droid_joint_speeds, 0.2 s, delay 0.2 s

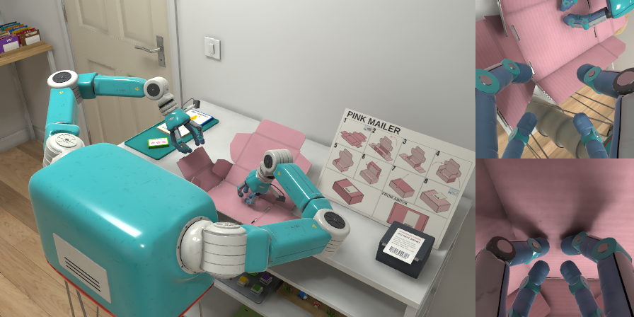R joints 65 35 -56 93 -96 71 106, 478 -27 20, 0 51 -86, -73 59 35, 19, tips 0 -16 122, 17 0 123, 0 17 123, -16 0 123. L joints 82 75 -66 117 -62 57 -9, 422 152 170, 6 -62 -78, 42 -70 58, 54, tips 0 34 124, 35 0 124, 0 -33 123, -34 0 123. Torso joints 384. Base. Camera -483 -709 968, 66 50 -56, 61 -79 1

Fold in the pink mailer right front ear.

[-0.01, 0.00, 0.00, 0.00, -0.01, -0.01, 0.00, 0.77, 0.000, 0.000, 0.000, 0.000, 0.000, 0.000, 0.000, 0.000, 0.000, 0.000, 0.000, 0.000, 0.50, -0.66, -0.47, -0.31, -0.30, 0.21, 2.12, 0.57, 0.000, -0.005, 0.000, 0.000, 0.000, 0.000, 0.000, 0.000, 0.000, 0.005, 0.000, 0.000, 0.005, 0.000, 0.000, 0.00]
